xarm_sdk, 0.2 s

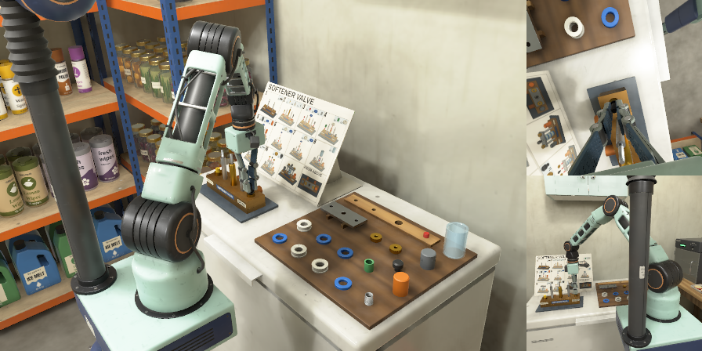R 446 356 91, 1 0 -100, -100 0 -1, 10. Base. Camera -235 -722 784, 50 73 -46, 81 -59 -7
arm.set_servo_cartesian([446.2, 355.9, 91.0, -179.4, 0.0, -89.8])
arm.set_gripper_position(64)
base.move(0.0, 0.0, 0.0)

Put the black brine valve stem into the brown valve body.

arm.set_servo_cartesian([446.2, 355.9, 86.0, -179.3, 0.0, -89.8])
arm.set_gripper_position(1)
base.move(0.0, 0.2, 0.0)
